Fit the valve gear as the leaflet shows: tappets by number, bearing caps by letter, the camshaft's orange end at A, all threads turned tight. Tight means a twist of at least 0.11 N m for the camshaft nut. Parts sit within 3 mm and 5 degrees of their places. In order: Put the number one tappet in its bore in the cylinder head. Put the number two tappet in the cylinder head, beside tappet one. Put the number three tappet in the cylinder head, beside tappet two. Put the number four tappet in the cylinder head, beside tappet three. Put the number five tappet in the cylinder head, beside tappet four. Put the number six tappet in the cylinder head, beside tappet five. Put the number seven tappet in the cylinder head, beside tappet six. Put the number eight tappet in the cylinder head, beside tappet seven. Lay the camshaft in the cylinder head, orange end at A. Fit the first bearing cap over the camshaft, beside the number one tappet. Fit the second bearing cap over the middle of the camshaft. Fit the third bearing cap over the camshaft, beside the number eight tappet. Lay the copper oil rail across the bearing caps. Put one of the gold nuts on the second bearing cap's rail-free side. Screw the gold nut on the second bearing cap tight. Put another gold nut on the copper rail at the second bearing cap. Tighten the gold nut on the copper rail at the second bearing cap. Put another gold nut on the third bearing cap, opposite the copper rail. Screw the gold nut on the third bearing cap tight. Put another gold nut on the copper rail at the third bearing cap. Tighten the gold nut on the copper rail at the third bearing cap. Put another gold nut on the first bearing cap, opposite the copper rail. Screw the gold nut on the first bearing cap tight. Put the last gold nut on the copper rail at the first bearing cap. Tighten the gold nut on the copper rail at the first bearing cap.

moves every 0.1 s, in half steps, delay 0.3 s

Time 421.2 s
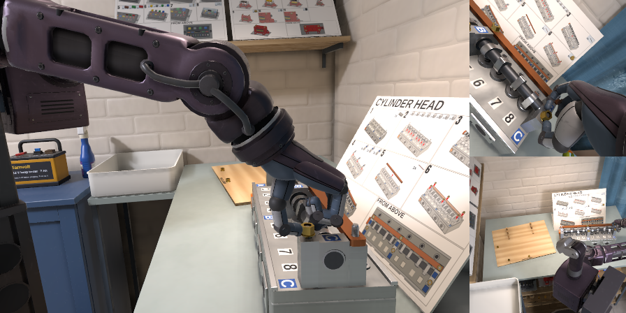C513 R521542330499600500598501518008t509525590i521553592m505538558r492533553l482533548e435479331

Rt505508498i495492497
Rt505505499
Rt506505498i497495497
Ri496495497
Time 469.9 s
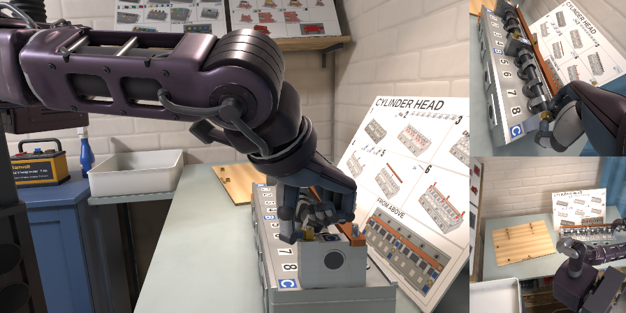C513 R521543330500600500578500562010t515524590i514555592m505537562r492533555l482533550e442490333

Rt500499499i500498499
Rt501509495i502490494m500500498r500501499l500500498
Rt502519490i504483488m500500497r500500497
Rt503521487i505481485l501500498
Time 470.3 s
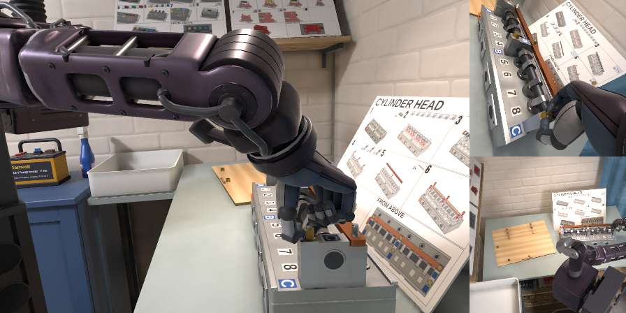C513 R521543330500600500578500562004t514526591i515550592m505537562r492533555l482533550e442490333

R497498503500508500500m500500497l501500498
R498498501500520500500t503522486i505478484r500500498
R498498501500528500500m500500497r500500498l500500498
R498500501500528500500r500500498l500500498
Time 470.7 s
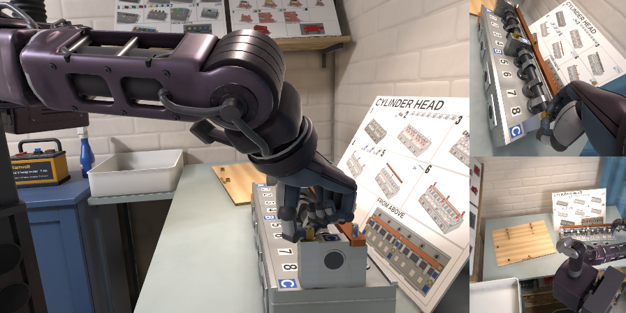C513 R521543330500600500578500562003t515527590i515549591m505537560r492534553l482533549e442490333

R498500501500528500500m500500497r500500498
R498500501498528501500
R498500501498528501500t505522485i505478482m500500498r500501498l500501498
R500500503500500500500
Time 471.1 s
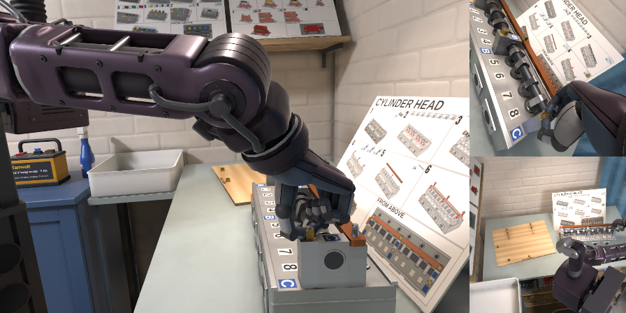C513 R521543331500600501588499548002t513528590i516549592m505537557r492533551l482533546e438488332

Rm500501498
hold
Rr499501499l500501499
hold
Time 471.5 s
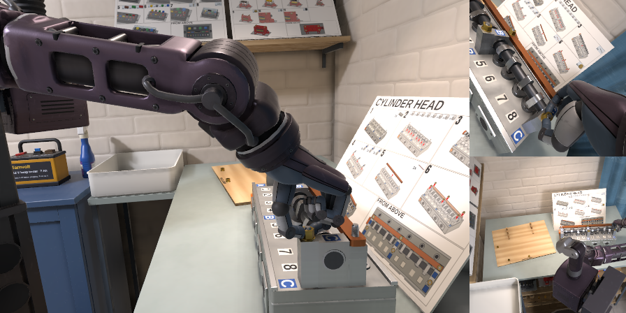C513 R521543331500600500593500537002t512528591i516549592m505537554r492534549l482534544e436486331

hold
R498500501500508500500
R498500501500518500500
R498500501500526500500t506522485r500501499
R497500500498528501500
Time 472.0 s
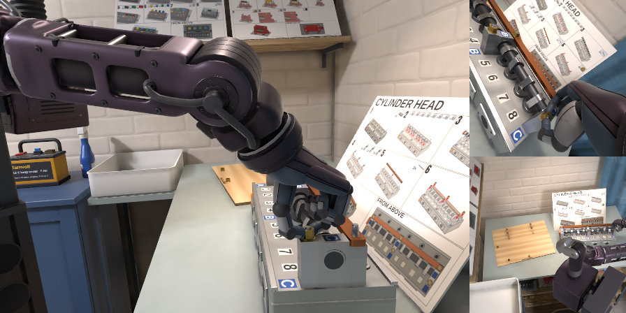C513 R521543331500600501592500539003t513528591i516549592m505538553r491535547l482535543e437486332

R497500500498524501500
R498500501500518500500
R498500501500514500500
R498498501500496500500
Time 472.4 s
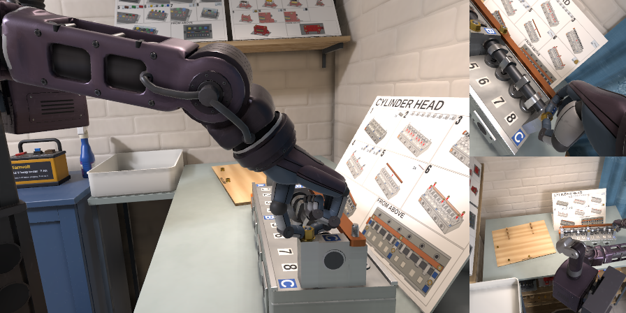C513 R521543331500600500597500523003t512528591i516549592m505538553r491536547l482535543e435483331

hold
hold
hold
hold
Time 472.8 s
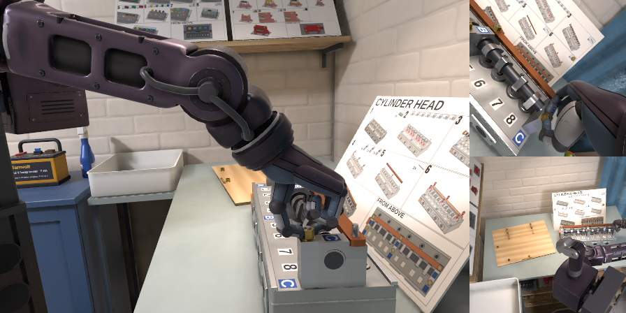C513 R521543331500600501598500520003t512528591i516549592m505538553r491536547l482535543e435480331

R498500501498508501500
R497500500500512500500
R497500500500516500500t508523484i505479483
R497500500500516500500
R497500500498516501500
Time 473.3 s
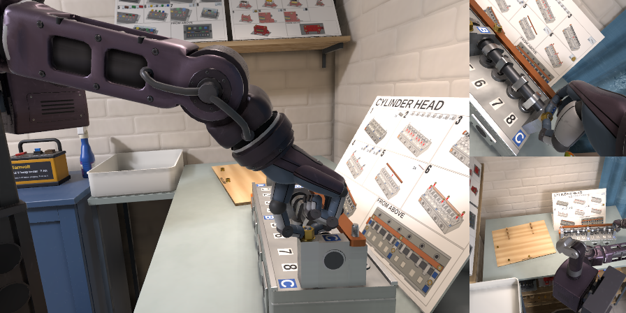C513 R521543331500600500598500518003t512528591i516549592m505538553r491536547l482535543e435480331

R497500500500514500500
R497500500500510500500
hold
hold
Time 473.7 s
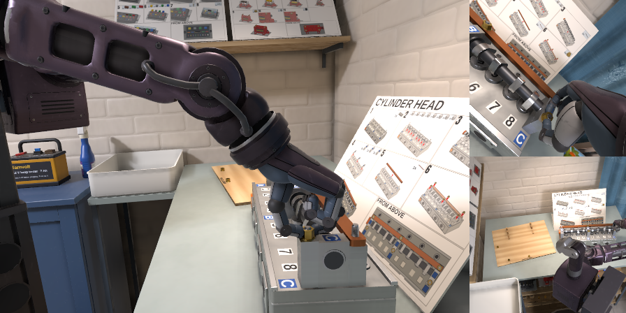C513 R521543331500600501600500508003t511528591i516549592m505538553r491536547l482535543e435477331

hold
R500498503500500500500
hold
hold
Rt510523484
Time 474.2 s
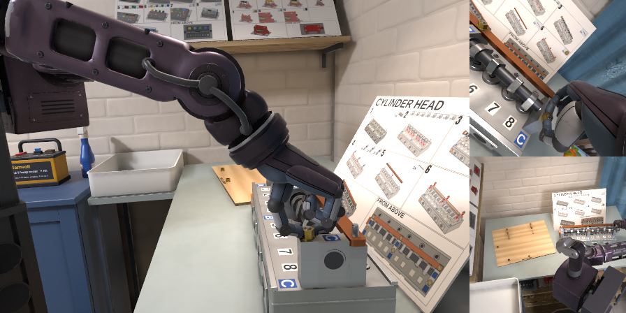C513 R521543331501600501600499506003t511528591i516549592m505538553r491536547l482535543e435476331

R500498503500500500500
hold
hold
hold
Rt508517490i503484490
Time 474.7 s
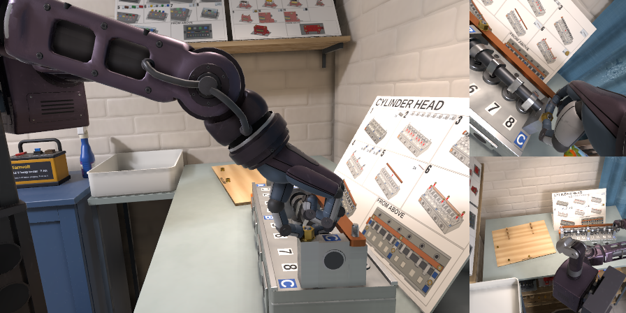C513 R521543331501600501600499507003t511528591i516549592m505538553r491536547l482535543e435476331

Rt503505498i501495498
Rt500499500i500501500
Rt500496500i500504500
Rt500494500i499507500
Rt502493500i499508499m500499504r500498502l500500502
Rt502497500i499505499m500498506r500498505l500498504
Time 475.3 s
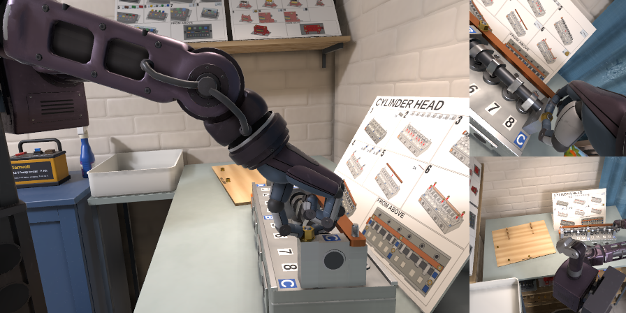C513 R521542331501600502600499507004t511527591i516549593m505538553r491536547l482535543e435476331

Rt502500500i499502499m500499506r500499504l501497504
Ri499500500m500500505r500500506l501498504
Ri500499500m500501504r500500504l500500502
Rt501501500m500500503l500500502
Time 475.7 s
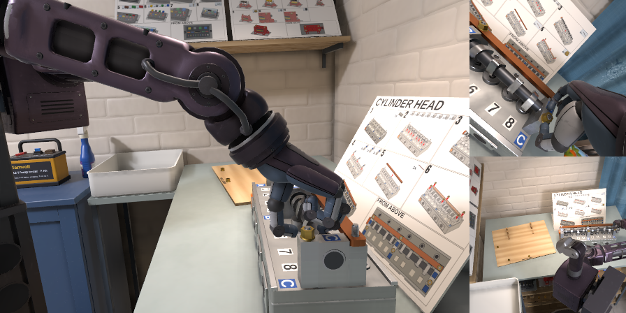C513 R521542331501600502600499506014t513520591i515557592m505537556r492534549l482535545e435476331

Rr500500502
hold
Rt500499500i500501500l500500501
R498490504498502501500
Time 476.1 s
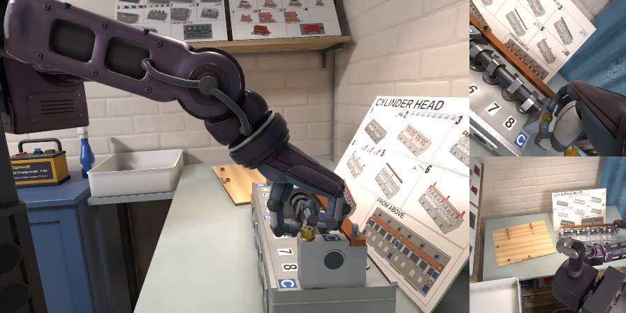C513 R521542331501600501600499506012t514522591i515556592m505536562r492534555l482533549e435476331

R498474504
R499470524498498501500
R501480558498494501500
R504490590500490500500
R505496607500486500500
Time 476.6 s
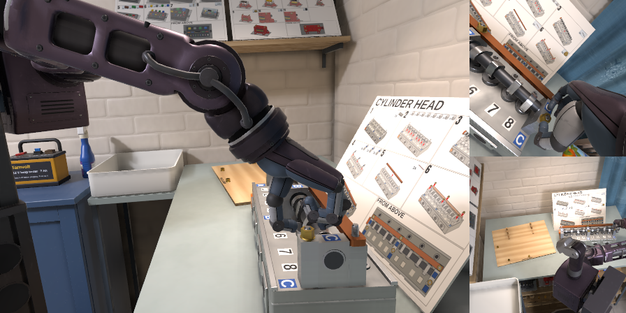C513 R521540331500600501600500506013t514521591i515557592m505536562r492534556l482533550e435474331

R504498616500486500500e529486507
R504498618500486500500e531500506
R505496620500484500500e536512506
R504498618500484500500e543518509
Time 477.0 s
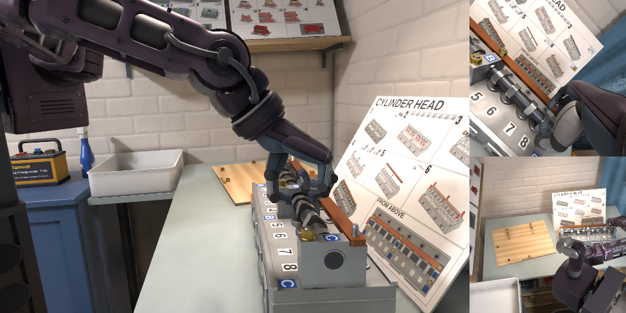C513 R522537346500600500599500512013t514521591i515557592m505536562r492534556l482533550e438468332

R504498618500486500500e551520512
R505498620500486500500e557522516
R509498619502486499500
R515498617501484502500
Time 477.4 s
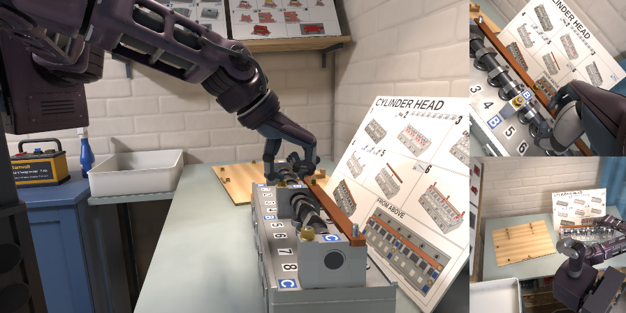C513 R523537370500600500597500523013t514521591i515557592m505536562r492534556l482533550e445469334

R524498615501484502500
R534500611500486500500
R543500609500486500500
R549498604500486500500
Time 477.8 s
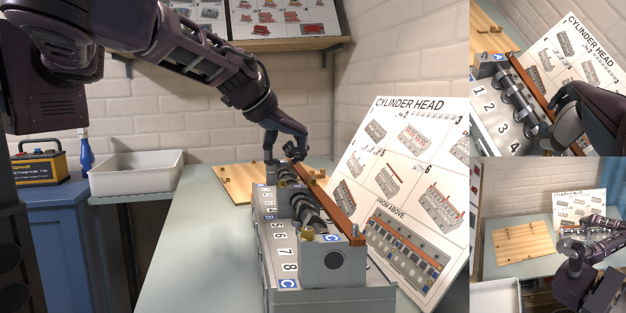C513 R525537394500600500595500533013t514521591i515557592m505536562r492534556l482533550e458474338

R554498603502484499500
R555498602500484497500
R555498602499486498500
R555500599499486498500
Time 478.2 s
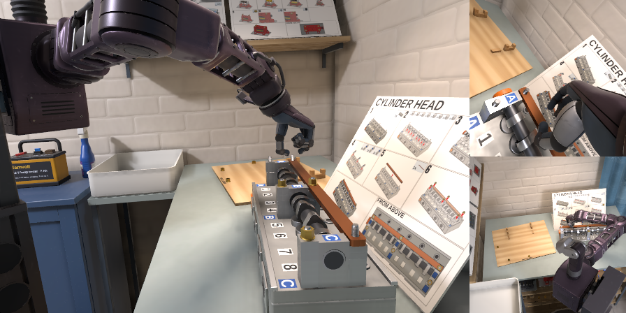C513 R533537416499600500591501542013t514521591i515557592m505536562r492534556l482533550e477477351

R555500599502486499500e555512592
R557498601502486499500e549504597
R553502596500486497500
R551510590500486497500
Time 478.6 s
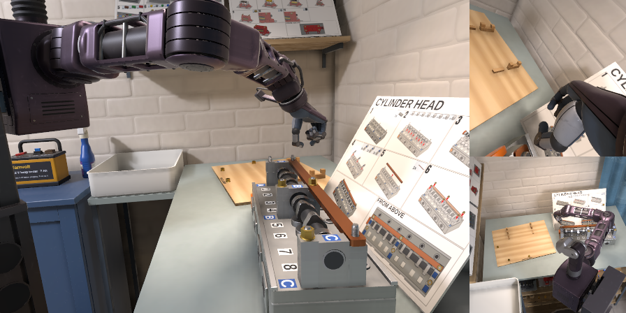C513 R545537437499600500585501552013t514521591i515557592m505536562r492534556l482533550e491481368

R542526574500488497500
R533544556500492497500
R521552535
R511552517
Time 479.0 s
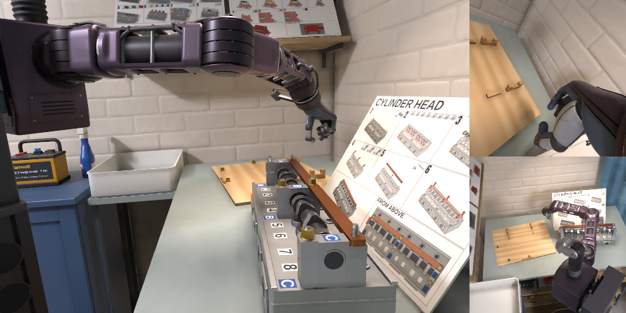C513 R556538457499600500580501560013t514521591i515557592m505536562r492534556l482533550e499483389

R504544505
R500534500
R499520498
hold
